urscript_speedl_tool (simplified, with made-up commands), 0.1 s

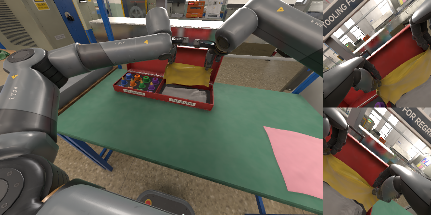R 217 230 495, 5 97 23, 28 -23 93, 0, tips 17 41 123, 24 56 123, 6 51 125, -14 43 56. L 49 226 551, 7 97 23, -28 24 -93, 0, tips 17 -45 123, 24 -58 124, 6 -50 124, -14 -43 57. Base. Head 14 46. Camera 418, 0 72 70, 100 0 0

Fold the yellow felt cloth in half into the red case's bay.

right: speedl(in_tool([0.000, 0.087, 0.061, -0.27, 0.01, 0.00]), a=5)
right: rq_move(255)
right: set_thumb([0.000, 0.000, 0.000])
right: set_index([0.000, 0.000, 0.000])
right: set_middle([0.000, 0.000, 0.000])
right: set_ring([0.000, 0.000, 0.000])
left: speedl(in_tool([0.001, -0.079, 0.063, 0.21, 0.00, 0.00]), a=5)
left: rq_move(255)
left: set_thumb([0.000, 0.000, 0.000])
left: set_index([0.000, 0.000, 0.000])
left: set_middle([0.000, 0.000, 0.000])
left: set_ring([0.000, 0.000, 0.000])
set_base([0.000, 0.000, 0.00])
set_head([0.00, 0.00])
